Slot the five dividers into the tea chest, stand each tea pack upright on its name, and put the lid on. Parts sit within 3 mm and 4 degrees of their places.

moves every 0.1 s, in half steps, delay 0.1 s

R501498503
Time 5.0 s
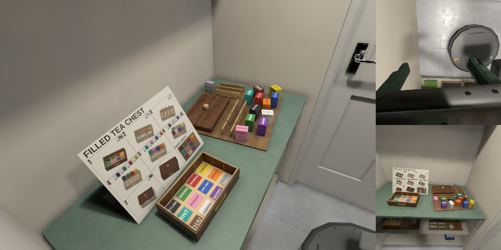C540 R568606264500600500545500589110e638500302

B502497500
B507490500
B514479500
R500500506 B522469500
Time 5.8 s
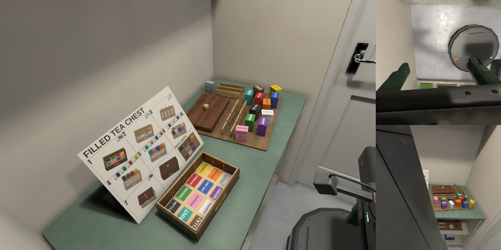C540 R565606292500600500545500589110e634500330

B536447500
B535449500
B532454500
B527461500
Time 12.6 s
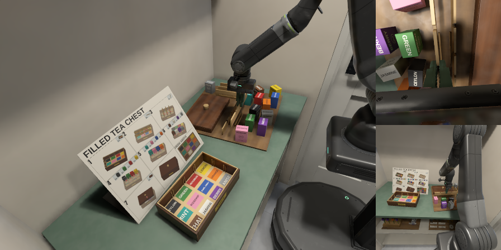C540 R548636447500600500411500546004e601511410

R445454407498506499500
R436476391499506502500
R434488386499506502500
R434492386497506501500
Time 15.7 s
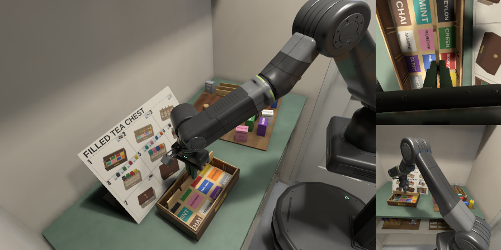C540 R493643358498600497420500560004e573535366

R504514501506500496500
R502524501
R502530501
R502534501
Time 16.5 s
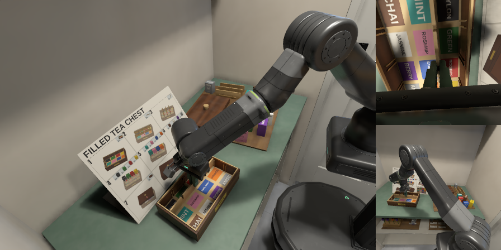C540 R493656358500600500420500560004e568542364

R502506501
hold
hold
R502500501500500500517
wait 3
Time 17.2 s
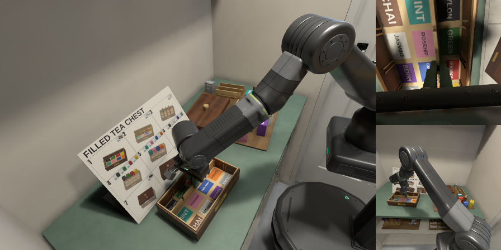C540 R493657358500600500420500560010e568543364

hold
hold
R504486501
R504468501
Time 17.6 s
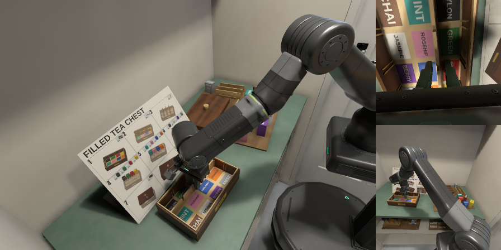C540 R493656358500600500420500560021e568542364

R505440504
R508414514
R521410540500498500500
R541430579500496500500
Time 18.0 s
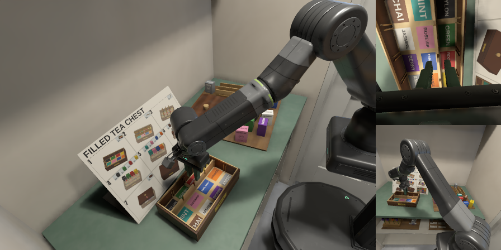C540 R495641362500600500420500559021e574533367

R554454608500494500500
R559472618500494500500
R561482618501494498500
R562490619501494498500
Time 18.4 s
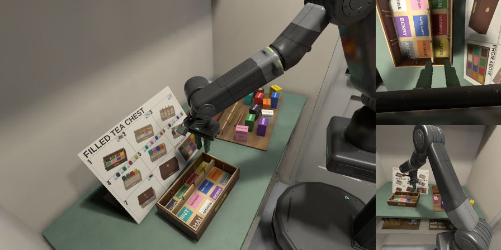C540 R507634386500600499417500556021e583522380

R562494619502494501500
R562498621502494501500
R560500620500494500500
R560504620500494500500
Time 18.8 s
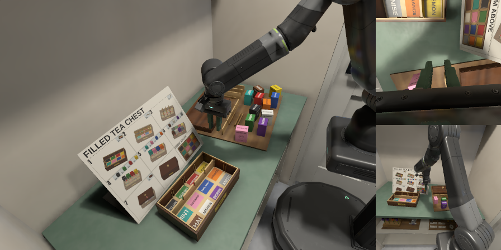C540 R520634411500600499415500552021e589516392

R561508618503494499500
R562510619503494499500
R561516618500494500500
R559524616500494500500
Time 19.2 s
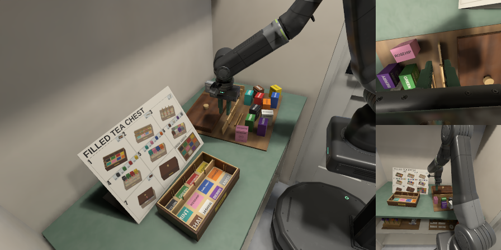C540 R532636437500600499412500548021e593515405

R550530595502494501500
R534530564
R517522534
hold
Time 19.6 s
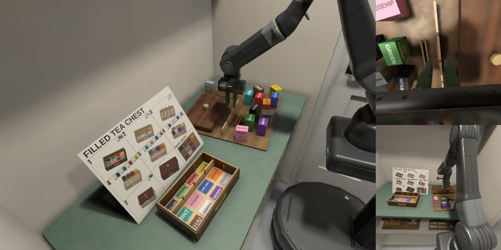C540 R540642452500600500411500546021e592517414

hold
R501498498
hold
hold
hold
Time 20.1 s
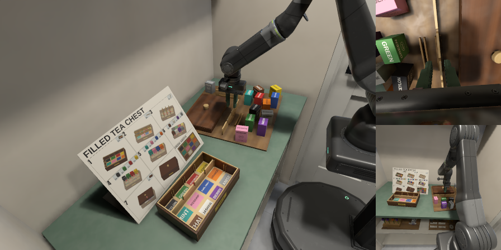C540 R540643452500600500411500546021e592517414

R501500496
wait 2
R500498500
hold
R502502501
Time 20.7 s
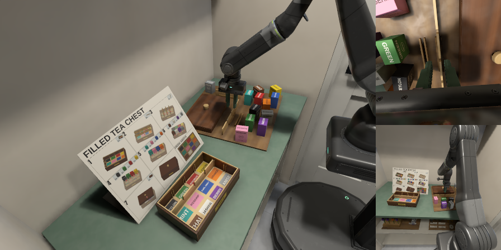C540 R540643452500600500411500546021e592517414

R504514508500498500500
R506532517
R505550515
R504560508
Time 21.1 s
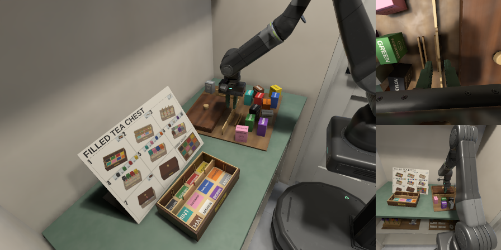C540 R540648454500600500411500545021e589521417

R502550501
R503536499
R503518499
hold
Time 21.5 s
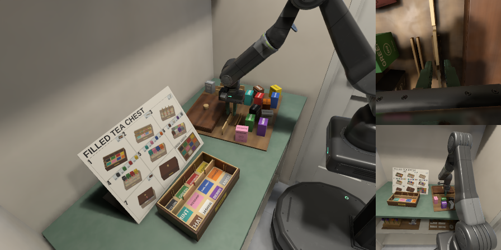C540 R540658455500600500411500545021e584525419

hold
R501498498500500500479
hold
hold
R502498501
